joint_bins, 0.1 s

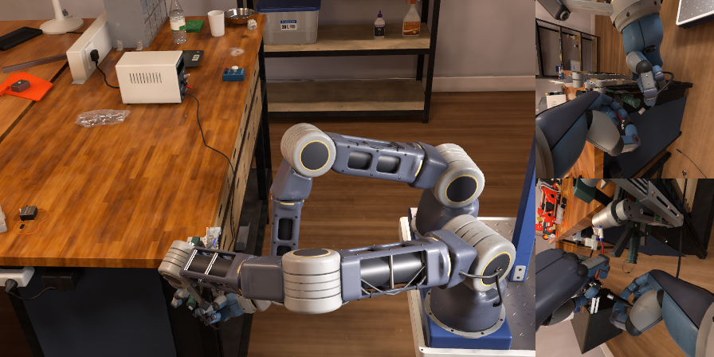R joints -14 64 15 107 18 -60 117, 795 103 966, 82 57 7, 41 -51 -76, 2, tips 16 26 90, 16 44 92, 5 38 53, -8 36 47. L joints 34 74 64 77 140 -44 80, 829 78 988, 48 5 -88, 30 93 21, 7, tips 15 -25 90, 15 -53 92, 5 -36 62, -9 -34 56. Torso joints 656. Camera 476 1069 2003, 11 -82 -56, -99 -9 -6

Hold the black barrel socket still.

128 128 128 128 128 128 128 0 128 128 128 128 128 128 128 128 128 128 128 128 128 128 128 128 128 128 128 12 128 127 128 129 129 128 128 128 128 128 128 128 128
